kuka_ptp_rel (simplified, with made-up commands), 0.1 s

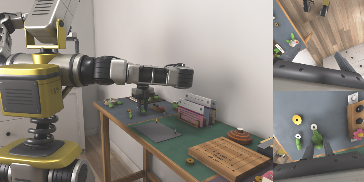R joints 67 76 -73 121 -97 88 8, 356 -323 32, 0 0 -100, 59 -81 0, 28. L joints 135 29 -103 93 -50 99 -118, 389 107 317, 0 0 -100, 0 100 0, 110. Torso joints 367. Base. Camera -662 -463 383, 96 16 -23, 17 -99 0

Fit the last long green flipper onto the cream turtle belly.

R: PTP_REL {A1 1.24, A2 -4.95, A3 0.81, A4 -1.82, A5 0.03, A6 2.60, A7 11.84}
R: GRIP(20.3)
